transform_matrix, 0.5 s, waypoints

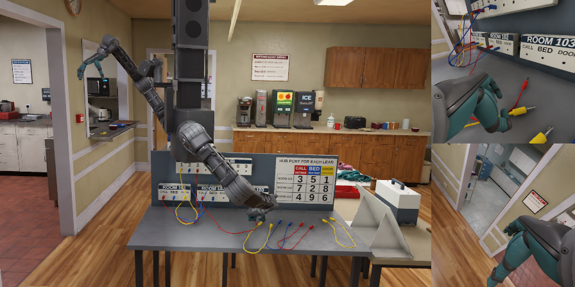R 470 -253 809, 0 0 -100, 100 0 0, 96, tips 15 -12 123, 21 106 124, 4 106 125, -13 107 122. L -366 145 45, -37 -32 -87, -64 77 -1, 15, tips 17 -26 107, 17 -68 108, 7 -44 74, -10 -40 66. Base. Camera 468 1631 812, -35 -92 -19, -93 35 3
right matrix: 0.000 1.000 0.000 0.470 1.000 0.000 0.000 -0.253 0.000 0.000 -1.000 0.809; gripper: 0.096; thumb: 0.015 -0.012 0.123; index: 0.021 0.106 0.124; middle: 0.004 0.106 0.125; ring: -0.013 0.107 0.122
left matrix: -0.672 -0.641 -0.372 -0.366 -0.554 0.768 -0.322 0.145 0.492 -0.010 -0.871 0.045; gripper: 0.015; thumb: 0.017 -0.026 0.107; index: 0.017 -0.068 0.108; middle: 0.007 -0.044 0.074; ring: -0.010 -0.040 0.066
base: 0.000 0.000 0.000

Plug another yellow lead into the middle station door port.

right matrix: 0.000 1.000 0.001 0.470 1.000 0.000 0.000 -0.253 0.000 0.001 -1.000 0.809
left matrix: -0.676 -0.633 -0.376 -0.368 -0.548 0.774 -0.317 0.148 0.492 -0.008 -0.870 0.040; middle: 0.007 -0.044 0.073; ring: -0.010 -0.041 0.065
